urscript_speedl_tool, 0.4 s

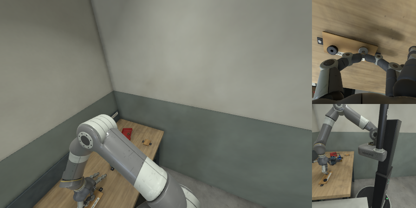R -428 888 229, 0 100 0, 14 0 99, 6, tips 0 -18 158, 30 123 159, 0 12 160, -30 121 160. Base. Camera 937, 0 56 83, 100 0 0

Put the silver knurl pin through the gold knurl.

speedl(in_tool([0.000, 0.000, -0.009, 0.00, 0.00, 0.00]), a=5)
rq_move(255)
set_thumb([0.000, 0.003, 0.000])
set_index([0.000, -0.024, 0.017])
set_middle([0.000, -0.004, -0.001])
set_ring([0.000, -0.022, 0.016])
set_base([0.000, 0.000, 0.000])
